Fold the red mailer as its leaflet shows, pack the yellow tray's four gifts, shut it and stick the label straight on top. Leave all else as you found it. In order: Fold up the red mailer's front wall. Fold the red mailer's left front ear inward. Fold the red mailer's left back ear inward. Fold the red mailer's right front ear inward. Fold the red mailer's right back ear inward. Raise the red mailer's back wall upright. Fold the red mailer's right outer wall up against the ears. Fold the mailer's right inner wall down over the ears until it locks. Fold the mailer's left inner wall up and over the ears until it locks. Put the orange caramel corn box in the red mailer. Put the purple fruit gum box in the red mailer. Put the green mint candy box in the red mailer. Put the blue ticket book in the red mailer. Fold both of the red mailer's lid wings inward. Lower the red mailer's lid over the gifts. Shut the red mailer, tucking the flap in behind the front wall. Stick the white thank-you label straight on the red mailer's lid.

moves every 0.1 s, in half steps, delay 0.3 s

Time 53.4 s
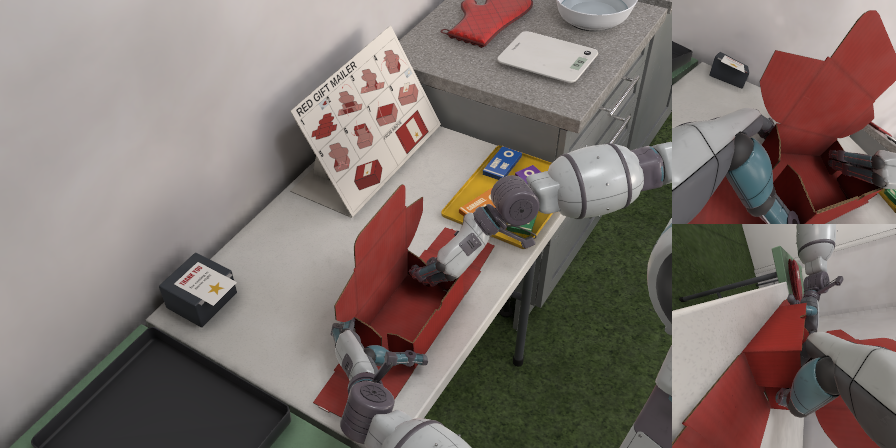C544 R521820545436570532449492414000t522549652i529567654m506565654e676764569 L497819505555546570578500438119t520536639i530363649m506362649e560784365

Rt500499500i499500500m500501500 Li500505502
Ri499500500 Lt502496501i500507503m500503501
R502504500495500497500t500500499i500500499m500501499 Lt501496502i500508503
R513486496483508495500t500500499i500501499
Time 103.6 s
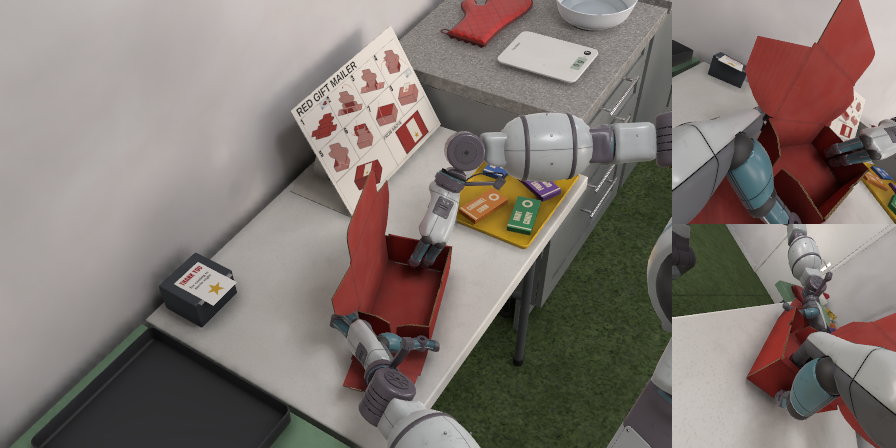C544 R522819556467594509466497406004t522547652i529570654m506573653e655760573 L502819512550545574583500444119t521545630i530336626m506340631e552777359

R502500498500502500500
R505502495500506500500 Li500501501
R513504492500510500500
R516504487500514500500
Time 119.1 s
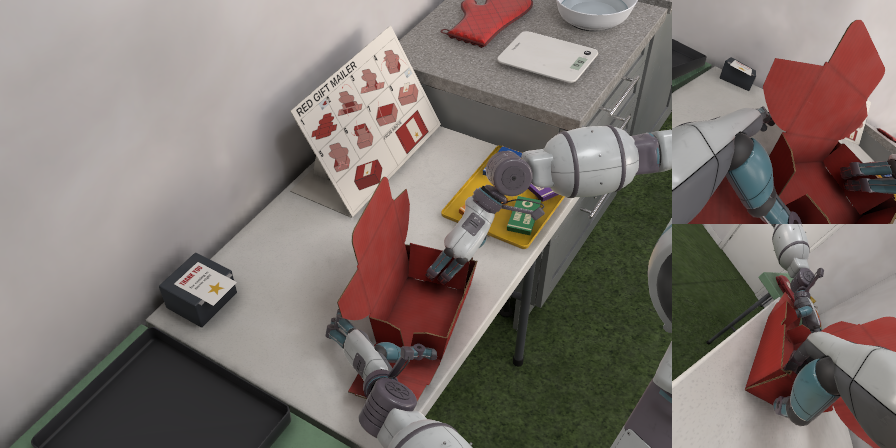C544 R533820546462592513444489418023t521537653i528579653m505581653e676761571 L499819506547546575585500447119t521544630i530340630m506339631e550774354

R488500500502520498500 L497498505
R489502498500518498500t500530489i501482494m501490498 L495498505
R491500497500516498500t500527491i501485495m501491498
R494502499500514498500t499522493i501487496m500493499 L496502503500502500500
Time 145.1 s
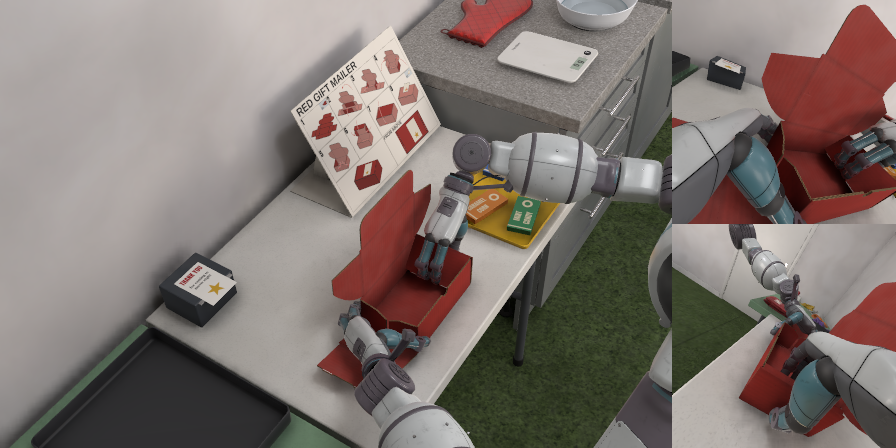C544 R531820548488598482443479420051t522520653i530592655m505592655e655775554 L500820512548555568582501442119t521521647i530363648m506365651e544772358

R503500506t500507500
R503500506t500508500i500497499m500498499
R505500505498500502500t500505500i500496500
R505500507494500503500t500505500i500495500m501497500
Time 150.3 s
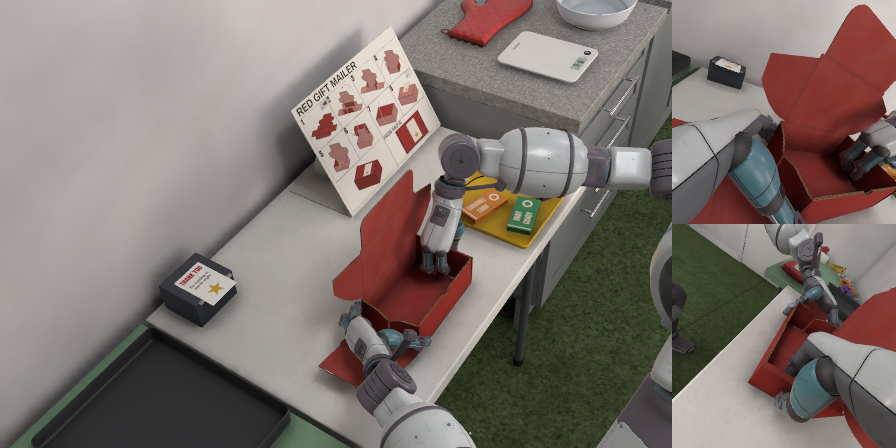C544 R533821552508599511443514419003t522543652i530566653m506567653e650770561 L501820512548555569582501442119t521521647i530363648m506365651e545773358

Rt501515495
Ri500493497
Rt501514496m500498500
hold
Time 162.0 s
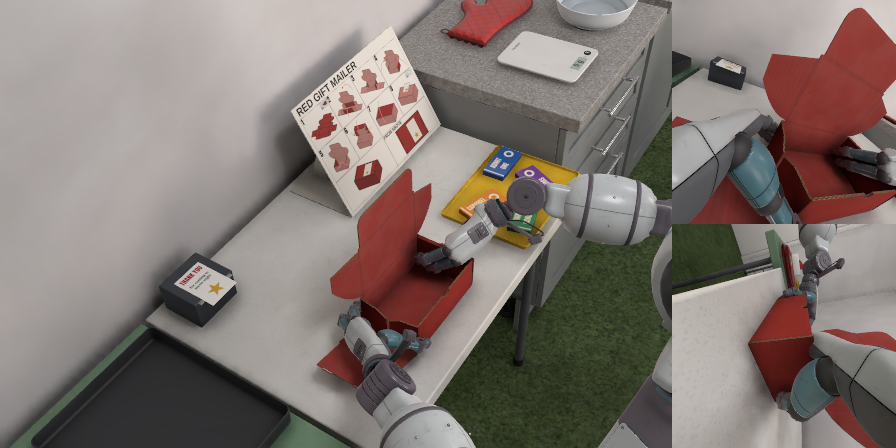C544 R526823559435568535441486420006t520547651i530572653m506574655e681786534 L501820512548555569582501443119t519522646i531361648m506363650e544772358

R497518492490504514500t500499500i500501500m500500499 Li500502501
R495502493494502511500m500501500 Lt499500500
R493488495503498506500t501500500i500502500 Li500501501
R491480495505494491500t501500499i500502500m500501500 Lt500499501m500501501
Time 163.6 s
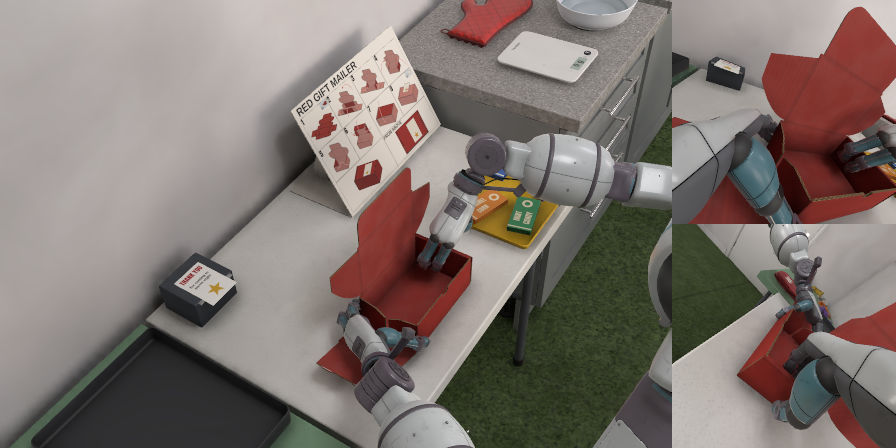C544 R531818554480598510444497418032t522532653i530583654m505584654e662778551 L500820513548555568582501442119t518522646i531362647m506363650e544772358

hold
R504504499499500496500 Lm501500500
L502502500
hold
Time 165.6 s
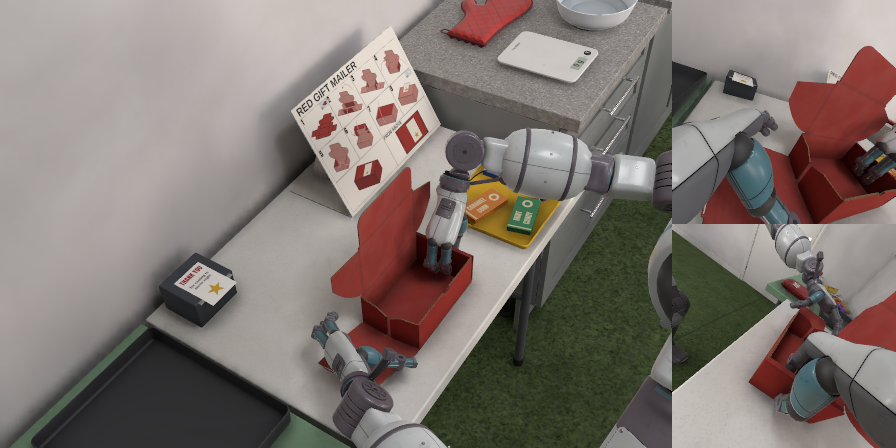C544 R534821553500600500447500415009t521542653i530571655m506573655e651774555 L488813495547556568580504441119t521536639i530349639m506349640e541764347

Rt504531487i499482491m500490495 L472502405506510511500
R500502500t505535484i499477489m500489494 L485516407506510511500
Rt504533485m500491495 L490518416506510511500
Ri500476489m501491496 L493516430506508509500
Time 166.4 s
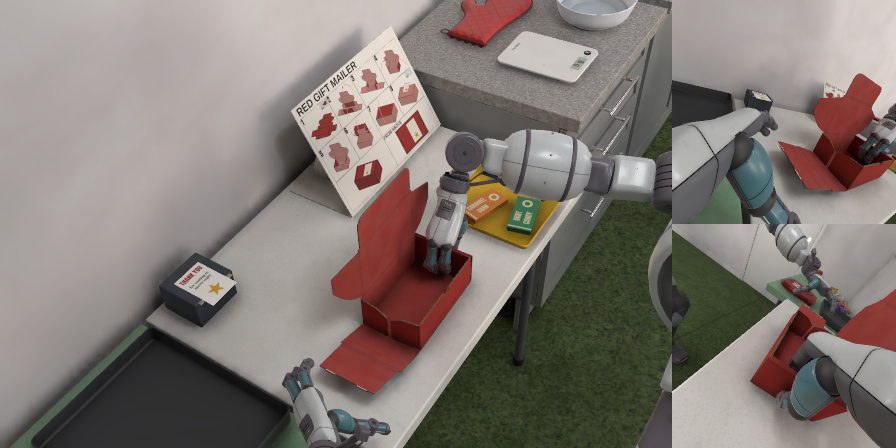C544 R534822553500600500447500415003t519546652i525569654m506569653e651775555 L478813463547557567573517434119t521536639i530349639m506349640e552763335

hold
hold
Li500501501
Lt500496503i500505505m500502502
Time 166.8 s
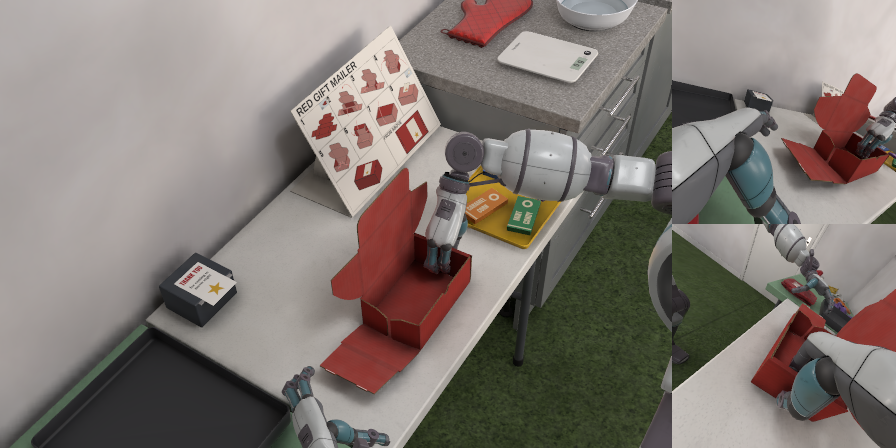C544 R534822553500600500447500415003t519546652i525569654m506569653e651774555 L477813461548557567572517433119t521536639i530349639m506349640e552763335

Lt502490507i500511509m500508506
Lt501483510i500516511m500511509
Lt500482509i500516509m500514510
Lt502488506i500512506m500513508
Lt503494503i500506503m500510505
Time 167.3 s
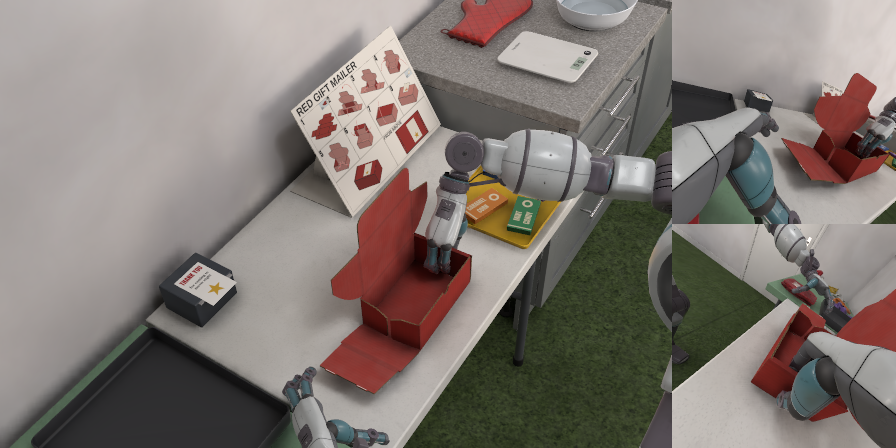C544 R534822553500600500447500415003t519546652i525569654m506569653e651774555 L477813461548557567572517433119t521532642i530354644m506352643e552763335

Lt499498501i500502501
hold
R500500500498500500500 L500504502t498497501i500506501m500504500
R503500504493500505500 L503508506498498500500t499494501i500508500m500507500e500498498
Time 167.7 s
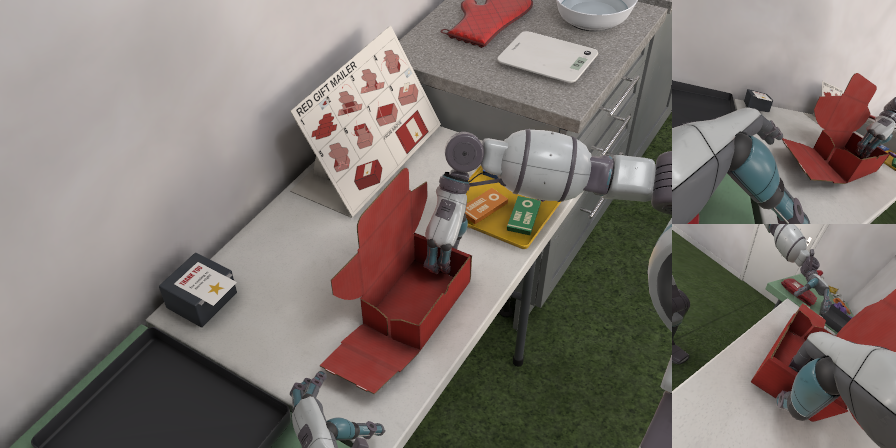C544 R534822553500600500447500415003t519546652i525569654m506569653e651774555 L477813461548557567572517433119t524515652i530370653m506368654e552763335

R503500506487500508500 L505510507498496500500t500491501i500509500m500509500e500498498
R505502507486502510500i504475489 L503508508t500489501i500507499m500510500
R503502508486502510500 L501508508t500489500i500507499m500510500
R505502507485502509500 L497506509t500492500i500508499m500511500
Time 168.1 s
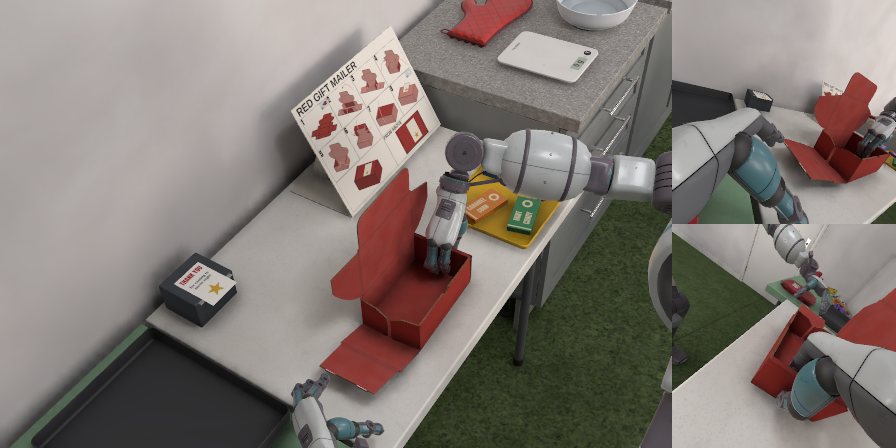C544 R534822553499600498447498415003t519546652i525569654m506569653e652775555 L478814461548557567573517433116t522512652i529378656m506374654e552763335

R503502508485500509500t507532486m500489494 L497506509i500509500m500511500
R503502508485500509500 L497506509t500498498m500511500
R503502508487502508500 L500508510t500495499i501506500m500505500
L500508512t500492500i501505500m500505500
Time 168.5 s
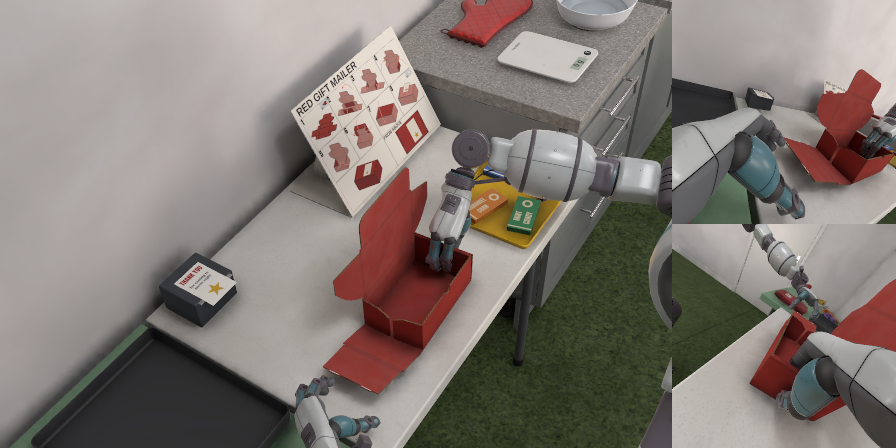C544 R535822554492599488447486416003t519547652i527570654m507570654e654776553 L478816463547558567573517434089t522497655i529389654m506387654e552764336

L506508521i500504500
L516510534t500494500
R498502498504500497500 L524512547t500497500i500502500
R497504496511500492500 L529510552t500490500i500507500m500503500
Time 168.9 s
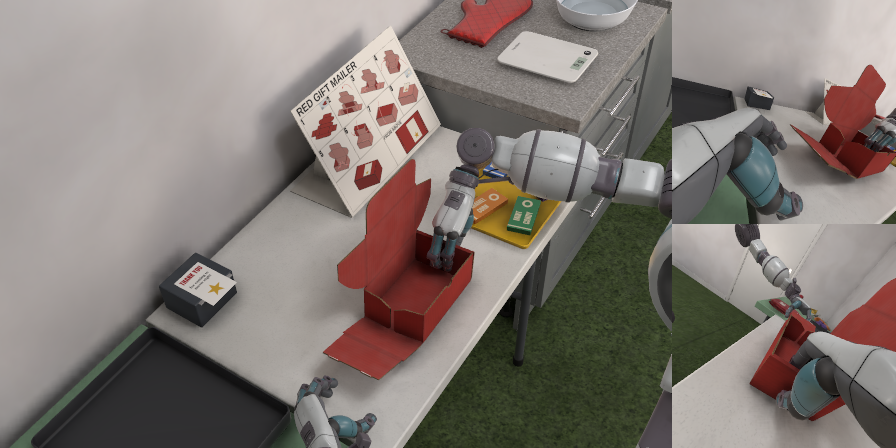C544 R535822555487597480447477418003t519547652i527570655m506570654e655777552 L478817465547558567573517434075t522493653i530397654m506396654e552765338

R495504493520500489500 L524506545t500498500i500500501m500500501
R494506491524500486500 L514504526i500498500m500499500e497504507
R494506491526500484500 L498502511503502504500e500506510
R494508491524500484500 L481502507510508514500e506524534
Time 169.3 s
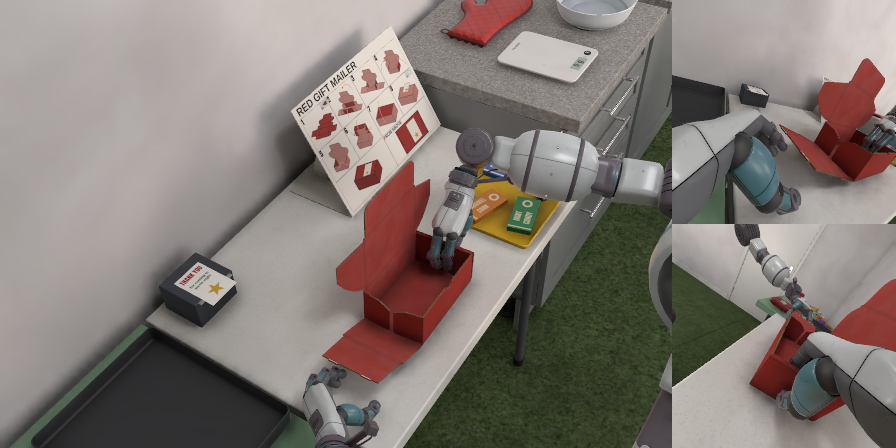C544 R535822555490598483447480418003t519547652i527570655m506570654e655776553 L482819473547558567573517434065t522486653i530401655m506399654e552768341

R494510491524500484500 L474500512518514525500e513538555
R494510491524500484500 L484494513519518531500
R494512491526500484500 L494482511519518531500
R494512491526500484500m500491496 L500474512519518531500
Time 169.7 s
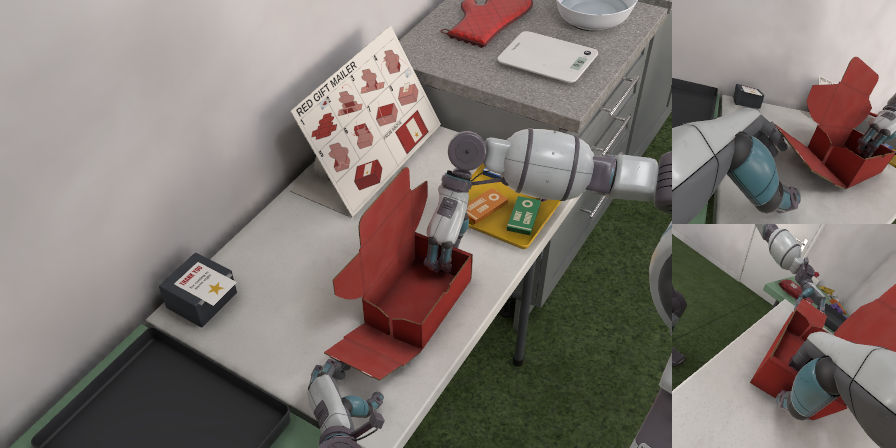C544 R534822554500600500446500416003t519546652i527569654m506570653e652774555 L482820477546558568571521433066t522485653i530399655m506398654e552770345

R495512493522498486500 L503468518519518531500
R497512494513498492500i502478490m500493498 L507460527519518531500
L510458535517516532500
L513460540517516532500
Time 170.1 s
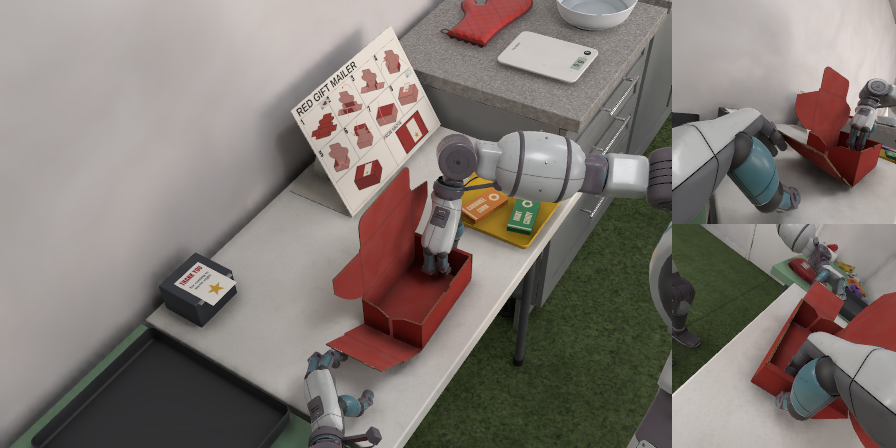C544 R534822553510598516447519418003t519544653i527567654m506568652e647772557 L480817479542558570556545430066t522486653i530399655m506398654e555777354

L514466536515516528500
Ri503478490m501495498 L508482521
hold
hold
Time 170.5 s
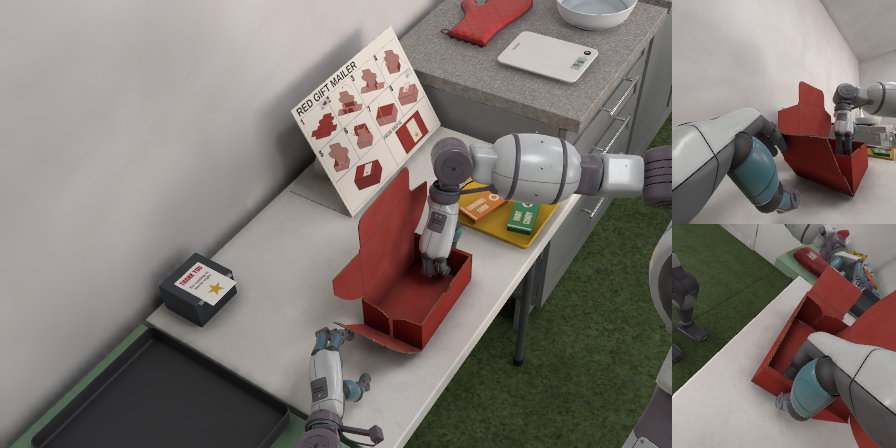C544 R534822553513597521448525418004t519543653i526566653m505567652e646772557 L482809485537558573535564432066t522486653i530399655m506398654e556780362

Rt506537484i501480490
R500510500502500498500 L501498504502500502500i500499500
Ri499482492 L513490516506504511500
Rt501537484i494487495 L526482532510506523500e509510517
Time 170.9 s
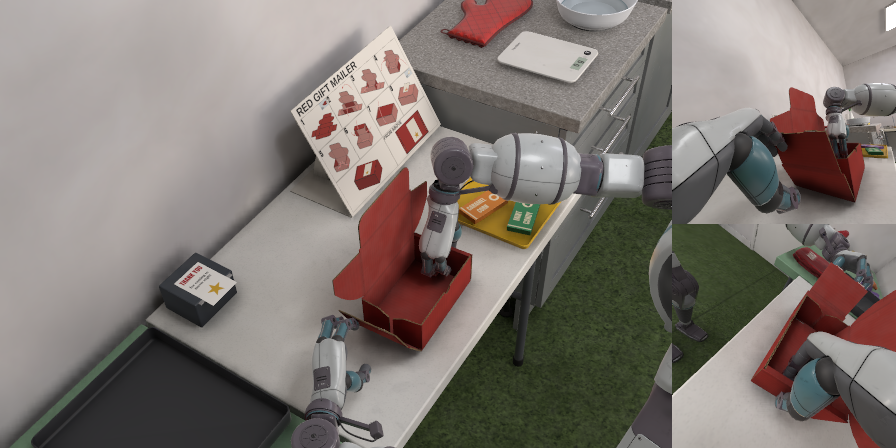C544 R533822553513597521448525418004t520542653i528566653m506567652e646772557 L483807488536557573528569433066t522486653i530399654m506398654e555780364

L530476548513510530500e505512528
Ri496484493m500494497 L527478552516514534500e494510539
Rt503536484i497481492 L522484557516518534500e488510551
L520490558514518534500i501499500
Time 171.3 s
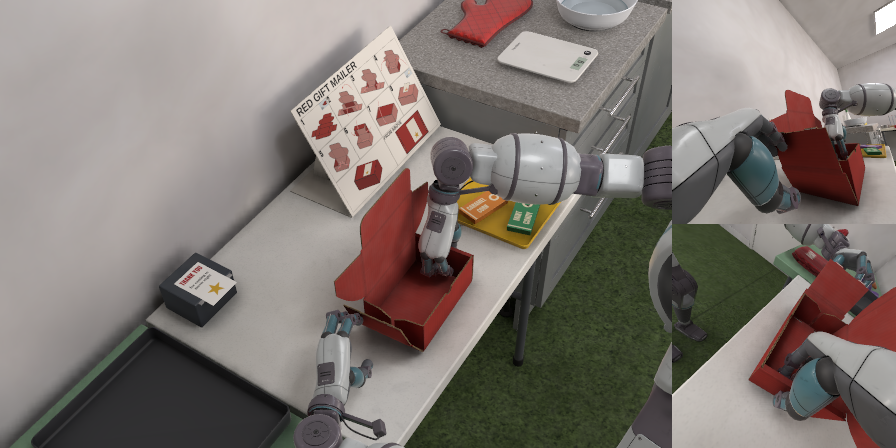C544 R533822553513597521447525419004t523543653i533567654m506567653e646772557 L485805491534557575521573435066t522486653i530399654m506398654e556782366

L520496560512518535500
R500510500i500480490 L522500559512516535500
L519506556511516531500
L516512548508514527500
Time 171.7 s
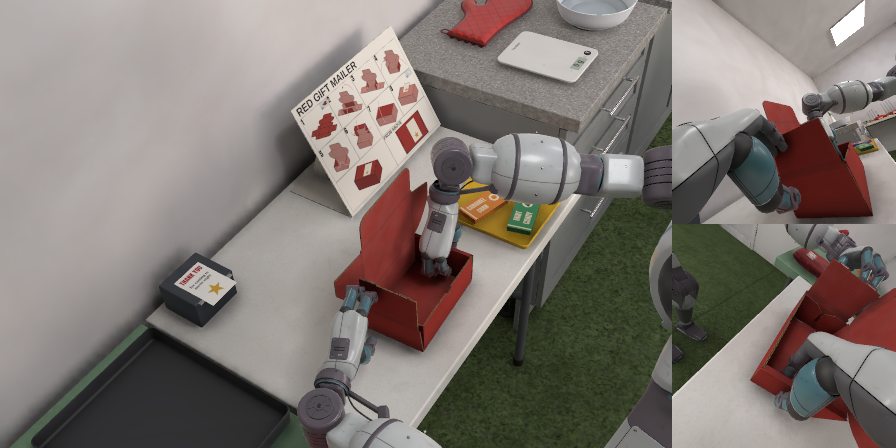C544 R534822553514597521448525419004t521543653i528567654m505568653e645772557 L491801503528556578493582443066t522486653i530399654m506398654e554784378

L515514540500510522500
L516516536487504518500t500498500i500500501m500501500
L515516528474500516500t500495500i499505500m500504500
L511512520469500519500t500494500m500505500
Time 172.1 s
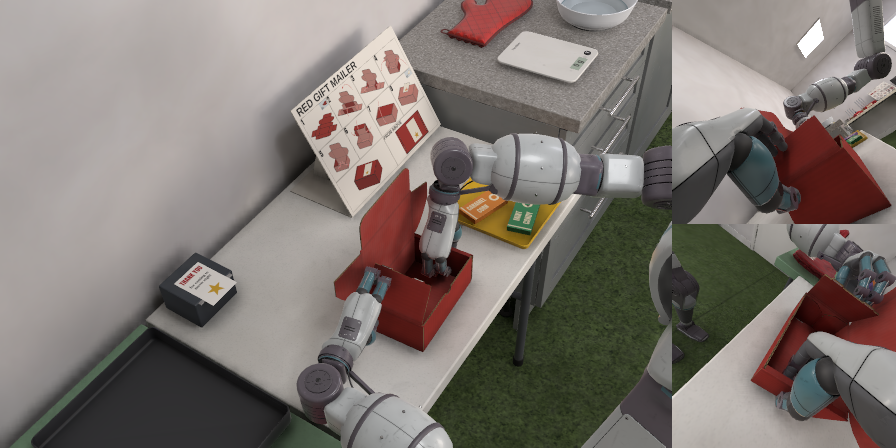C544 R534822553514597521448525419004t520543653i528567653m505568653e645772557 L494802512524556580472583451066t522486653i530399654m506398654e552785385

L509514515467500522500t500500501m500505500e461474472
L509516515465500522500i500505500m500505500
L506520513465500520500m500505500
L504520510467500520500t501500500i500505500m500505500
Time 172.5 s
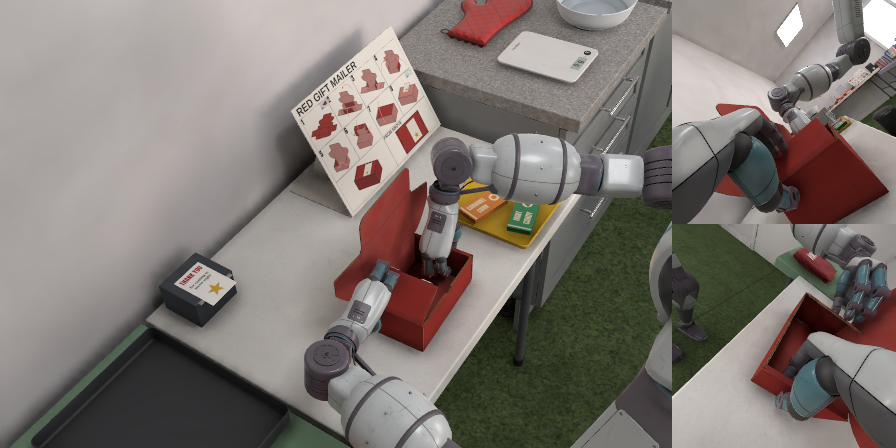C544 R534822553514597521448525419004t520543653i528567653m505568653e645772557 L497805517517569571461571441061t521483653i530401655m506402654e549783385

L503522506467500522500i500505500m500505500
L501520506467500522500i501500500m500505500
L501520504467500522500m500505500
L501522504467500522500t500495500i500503500m500501500
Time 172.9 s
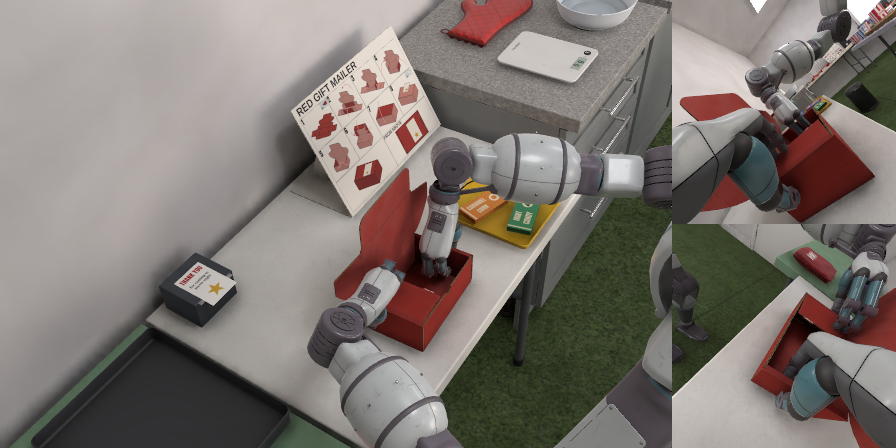C544 R534822553514597521448525419004t520543653i528567653m505568653e645772557 L498809519506585552452548427058t521485654i529405655m506408654e540777381

L500524502469500523500t500492499i500506499
L500522500476500524500
L500522498486498529500t500494500i500505500m500503500
L501522494497498533500t500496500i500504500
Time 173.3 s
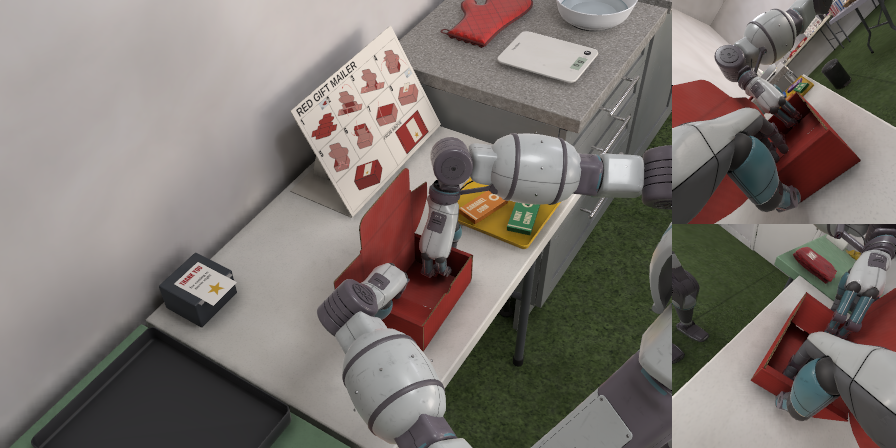C544 R534822553514597521448525419004t520543653i528567653m505568653e645772557 L498814519490595529446519418052t521482653i530408655m506412654e532772383

L503520491510498535500t500497500i500504500m500503500
L502516489518500536500t500496500i500504500m500504500
L502514488524500533500i500504500
L500512488525500530500t500496500i500504500m500503500
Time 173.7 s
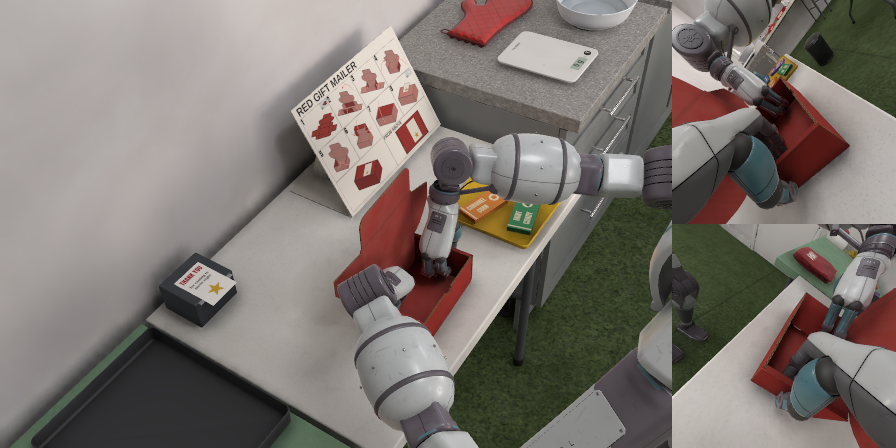C544 R534822553514597521448525418004t520543653i528567653m505568653e645772557 L497818518473594521445503417042t521475653i530412654m506414654e532772382

L496510488530498519500t500496499i500505499m500503499
L494506489535498506500t500495499i500506499m500504499
L492502487537498494500t500495499i500506499m500504499
L490500486538498486500t500495499i500506499m500503500
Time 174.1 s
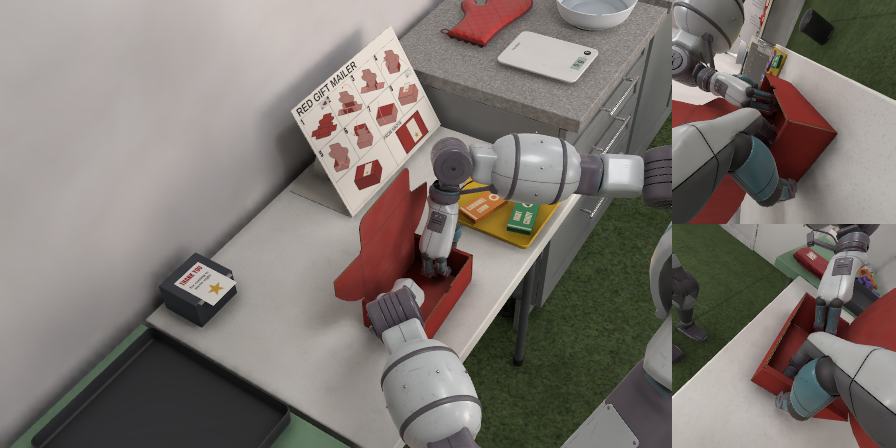C544 R534822553514597521448525419004t520544653i528567653m505568653e645772557 L497819516453581534445503417034t522472653i530416654m506418654e540774371

L490498487536498482500t500495499i500506499m500503500e492480463
L488500488532498483500t500495499i500506499m500504499e515500479
L491500493522500488500t500495500i499507499m500505499e525512494
L491500497511500494500t501495499i499508498m500506498
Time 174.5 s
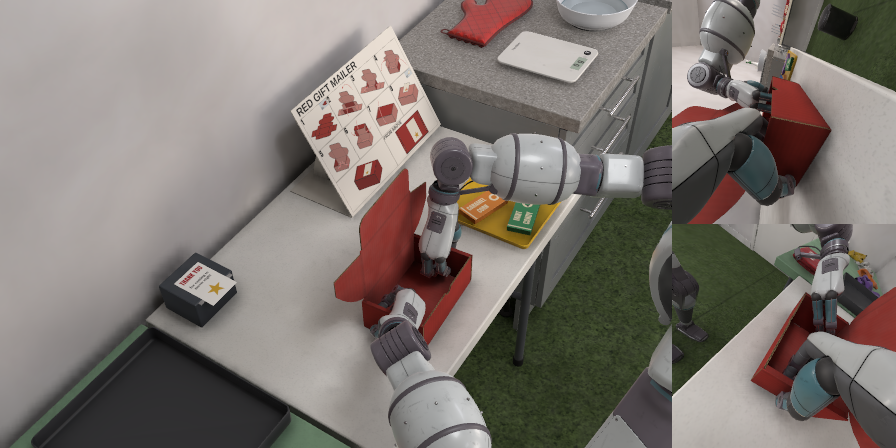C544 R533822553513597521448525418004t520544653i528568653m505569653e645772557 L497819515455571554447527420024t522465652i530420654m506421654e542772360

L491498497t501493499i500508498m500508498
Lt501492498i500509497m500509497
Lt501491498i500510497
Lt501490498m500510497
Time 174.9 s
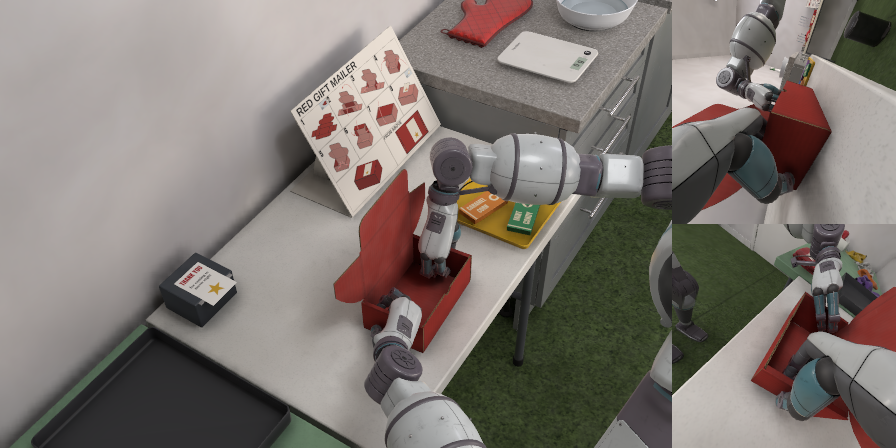C544 R533822552513597521448525418004t520544653i528568653m505569653e645772557 L496819514460567562449540424020t521462651i530422654m506421655e545773359

Li499511497
L493498497503498495500t502489497
L491498493512500486500t502488497i499512497m500510496
L488496490518502477500t502487496i500512496
L488492488522502474500
L488490490519500479500t504485496i500513496m501512495
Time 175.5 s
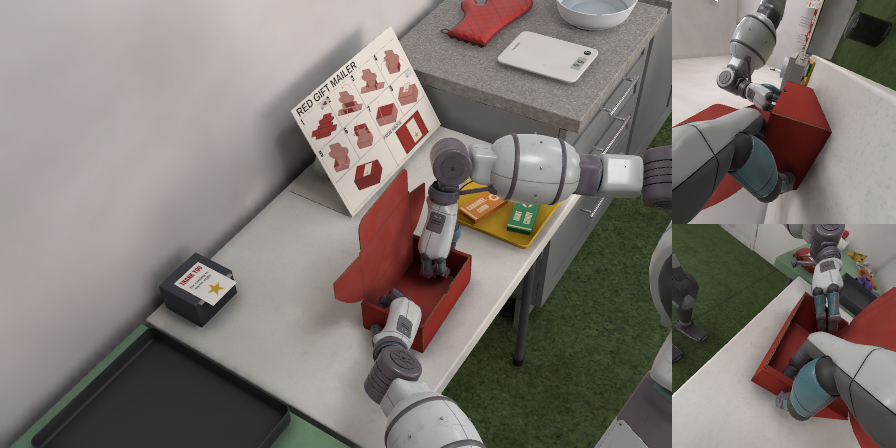C544 R533822552513597521448525418004t520544653i528568653m505569653e645772557 L496819514461567563450541424019t521462652i530423654m506421656e547774359

L490492491512498486500
Lt504484495i499512496m500514494
hold
Lt505482495i499512496m500515494
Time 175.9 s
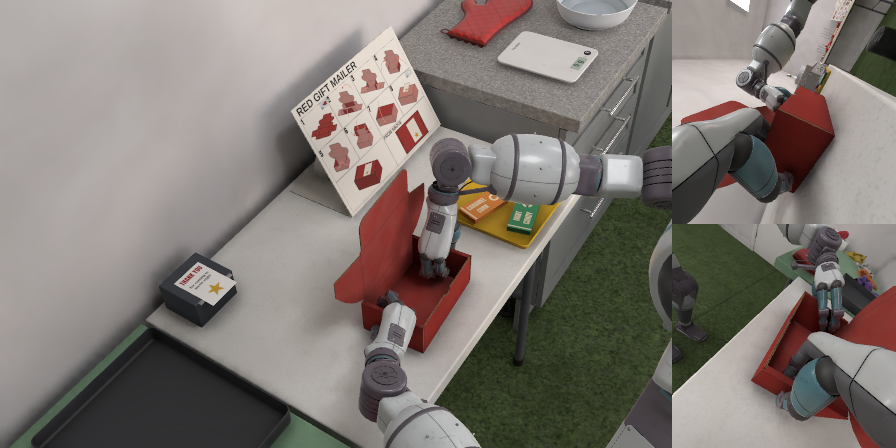C544 R533822552513597521448525418004t519544652i527568653m505569653e645772557 L496819513471565570455556430018t520461651i530425654m506420656e553778362

hold
Lt506480494i499513495
hold
Lt506479493i500513495
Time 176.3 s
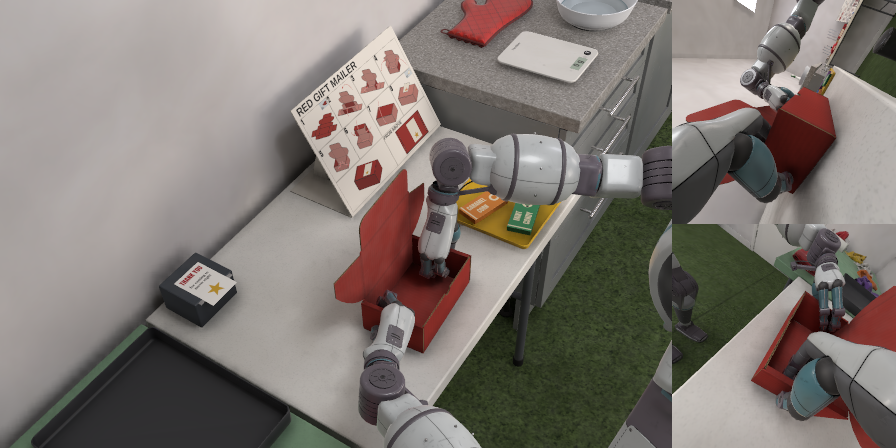C544 R533822552513597521448525418004t519545652i527568653m505570653e645772557 L496818513472565571456557431017t520461651i530426654m506420656e554779362

Lt506478492i500514495m500515493
hold
L493494497500500500500t504483495i499510496m500511495
L498494502489502506500t501495499i500503499m500503499
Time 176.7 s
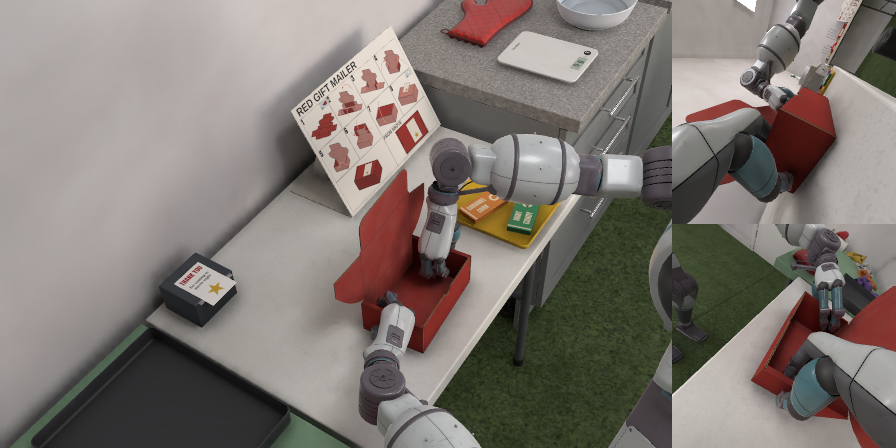C544 R533822552513597521448525418004t519545652i527568653m505570653e645772557 L496818513472565571456557431016t520460651i530427654m506421656e553779362

L503492508475502510500t500501500i500499500m500499500
Rt505535484i501478490 L504492510465504512500
L503496508463504512500t500501500i500499500m500498500
Ri501479491 L501498508462504512500
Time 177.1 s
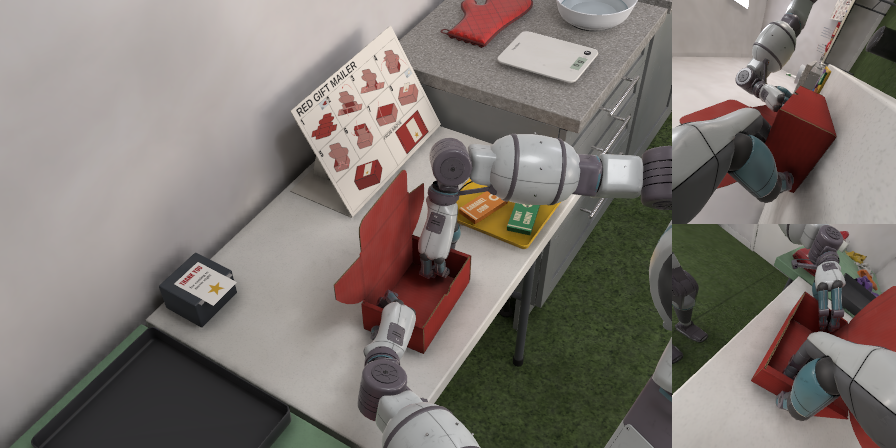C544 R533822552513597521448525418004t519544652i527568653m505569653e645772557 L496818513470568567454551428017t520461652i530426654m506421656e551777361

Rt504536484i499482493 L504500510461504510500
Ri496485494 L502500510461502510500
R504510501i494488495 L502502510460500513500
Ri497483493 L501502508460500515500
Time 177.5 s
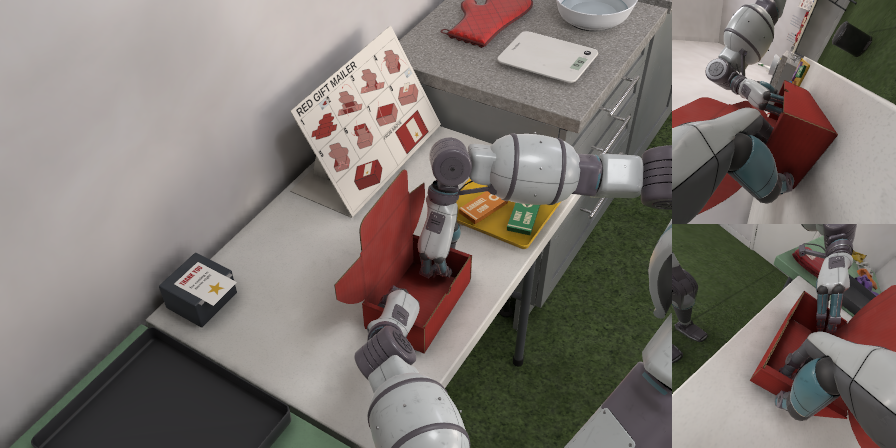C544 R533822553513597521448525419004t521544653i536567654m506569653e645772557 L497819514464580549448527419020t520462652i530424654m506419656e532764360

Rt505535484i498481492 L499502508464500514500t501504502i500498501m500504499
L501504506472500513500m500507499
L501504506480500511500t501503501m500507499
L500500502489500506500m500506500
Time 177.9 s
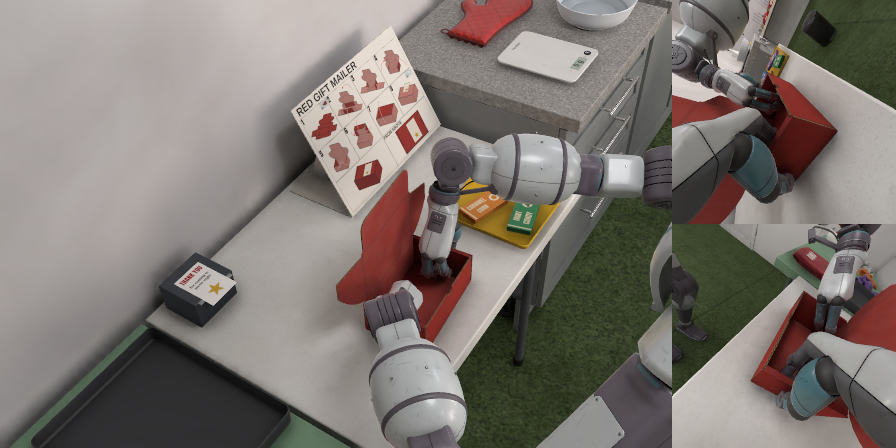C544 R533822552513597521448525419004t520545652i531568654m505570653e645772557 L497819514457586527447500415021t520463652i530424654m506419656e527764368

L498500498m500505500
L495502495506500497500t500498500i500502500m500501500
L495502493512500498500t501483496i499511497m500505497
L494502489520500497500t503471491i499520493m500509495
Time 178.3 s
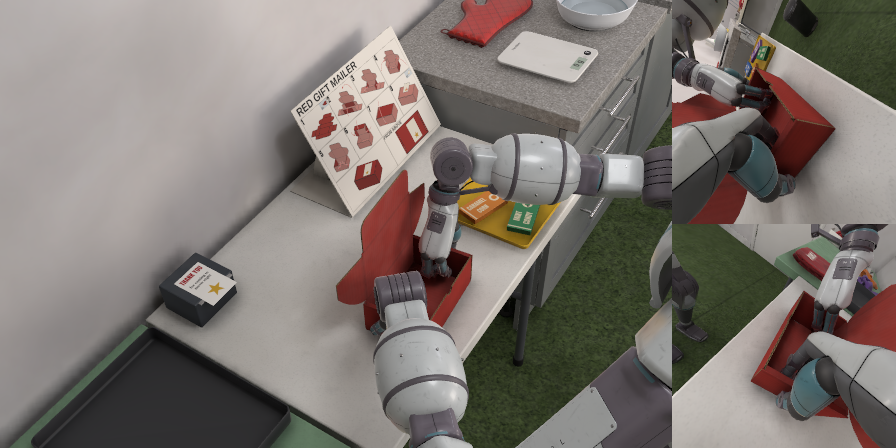C544 R533822552513597521448525418004t519545652i531568654m505570653e645772557 L497820514451586517447486416022t521466653i530422655m506426655e525765375

Rt506535484 L492502489526500496500t504466487i499525490m500513494
L492500491532500495500m501512494
L497500492534500496500t504473489m501511495
L497500492534500498500i500518493m501512495
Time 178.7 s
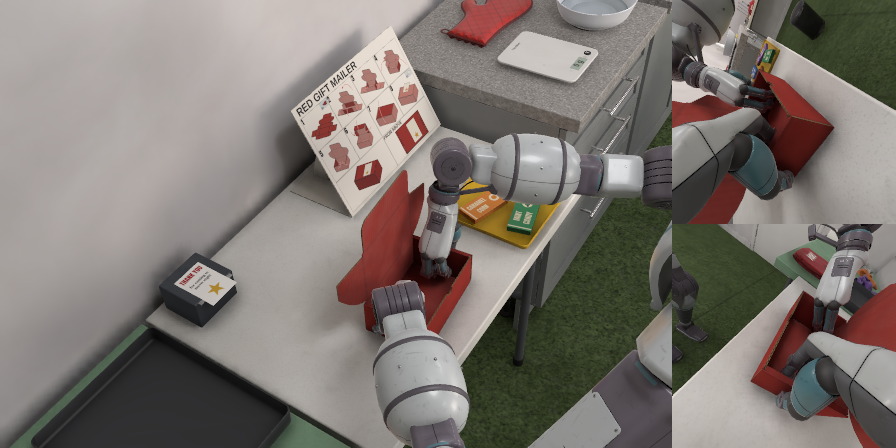C544 R533822552513597521448525418004t519545652i531568654m505570653e645772557 L496820513453584526447497415003t521454651i530430653m506430653e527764368

L497502492534498498500m500513494
L499502494532496499500m500515493
L499500496527496502500
hold
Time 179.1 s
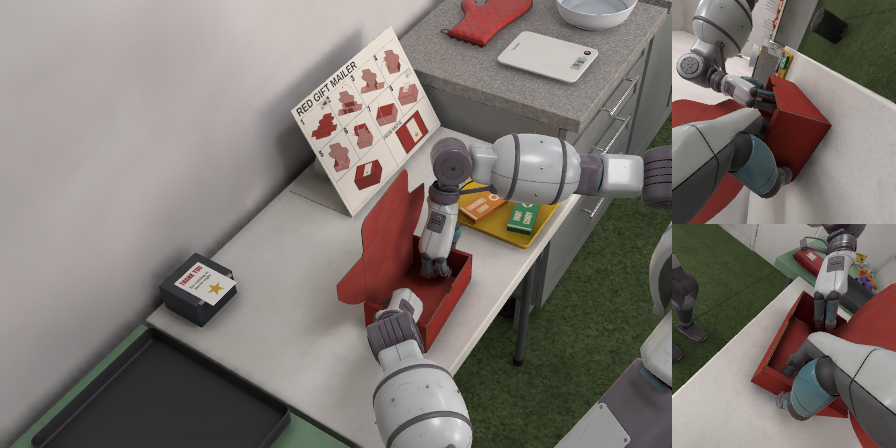C544 R533822552513597521448525418004t519545652i531568654m505570653e645772557 L496820513455579542447515417003t521453651i531430653m506428655e529763362

Rt507536484 Lm502517491
hold
hold
hold
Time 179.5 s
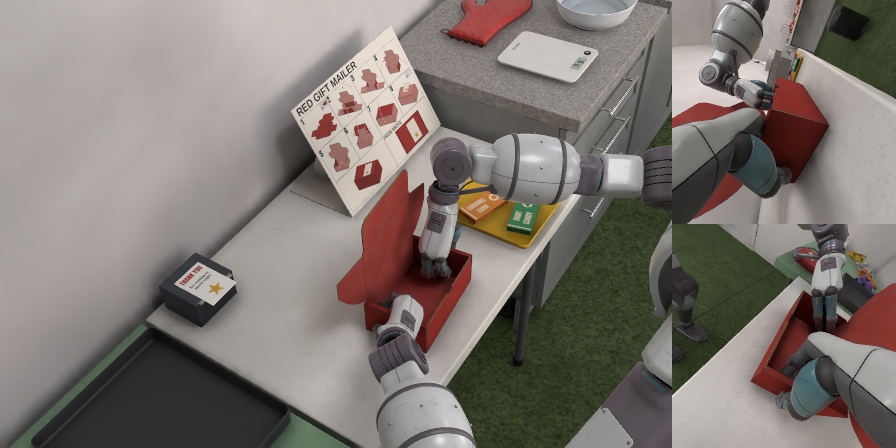C544 R533822552513597521448525418004t519545652i531568654m505570653e645772557 L496820512455572552449526418003t520453651i531431653m505427656e530762356

L503506504503496506500t505477491i498516493
L505512505504492510500t505481492i498514494m499516491
L509516505502492512500t505483494i498512495m499515492
L507520505498496512500t505484494i499510496m500514492
L507524503496498513500t506485495i499508497
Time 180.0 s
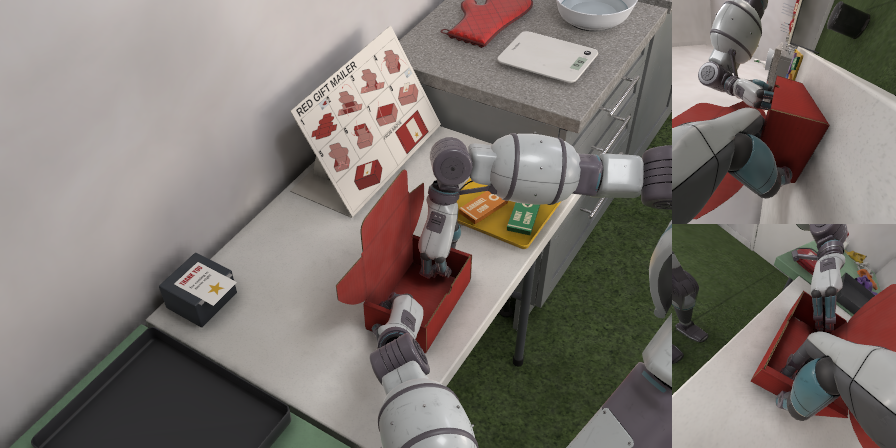C544 R533822553513597521448525418004t520545652i531568654m505570653e645772557 L496820513452571552449526418003t520453651i531431653m507427656e531762357

L505528503496498511500t507485495i500507497m501513493
Rt508536484 L505532503t505485495i500509496m501509496
L505534503t505485496i500508497m501508496
L505538503498500500500t505486496
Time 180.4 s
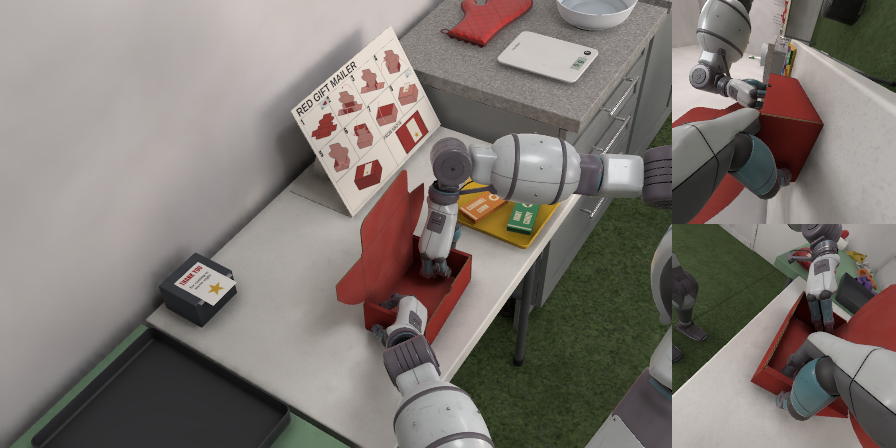C544 R533822553513597521448525418004t519545652i531568654m505570653e645772557 L496821513445567550450521416004t518454651i529432653m506428655e539769358

L503538504
L502536502499500504500
hold
hold
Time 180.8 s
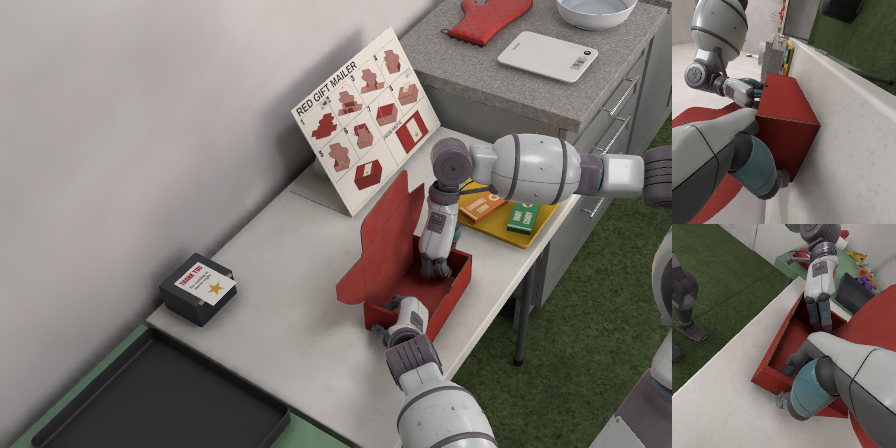C544 R533822552513597521448525419004t519545652i531568654m505570653e645772557 L497822513445568548451520415003t515455651i530433652m506429654e541770359

hold
L500522502503500508500
L500512502506500509500t507490497i500505498m500505498
Rt509536484i498481492 L501500504505500505500t502496499i500502499m500502499
L501490504500502500500t499500500i500499500m500499500
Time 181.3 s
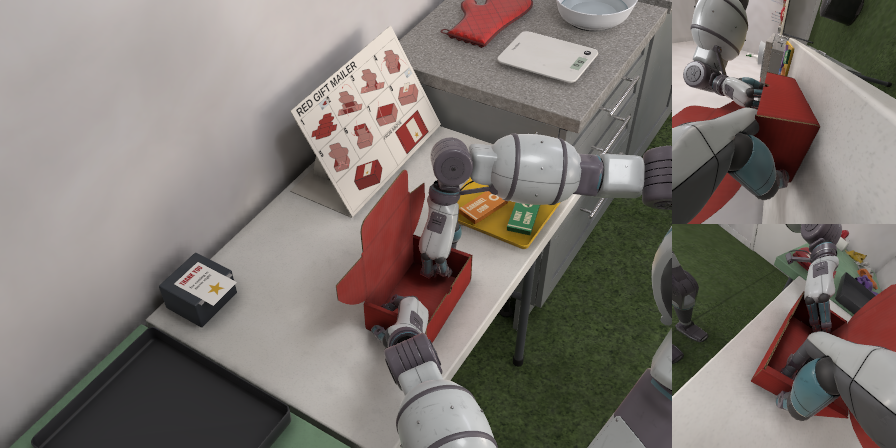C544 R533822552513597521448525419004t519545652i531568654m505570653e645772557 L497822513446569548451520415003t514455650i530433652m506429654e541770359

L499482508489504494500t499500500
Ri500479491 L500478512478504487500t500500499i500499500m500499500
L502482512470506481500t500500499i500499500m500499500
L505488505468506477500t500501499i500497500m500497500
